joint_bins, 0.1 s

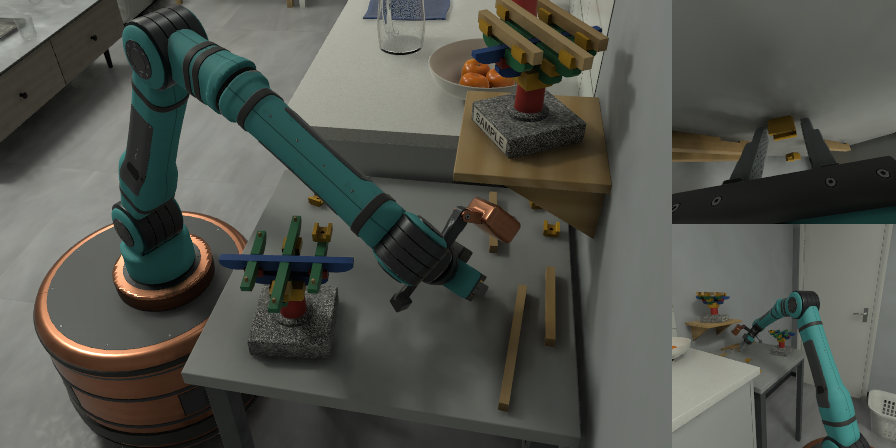R joints 34 24 89 45 68 -101, 826 -344 19, 43 50 -75, -76 65 0, 40. Base. Camera 762 -1138 805, -15 76 -64, 99 14 -7

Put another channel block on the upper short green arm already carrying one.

128 128 128 128 128 128 1 128 128 128
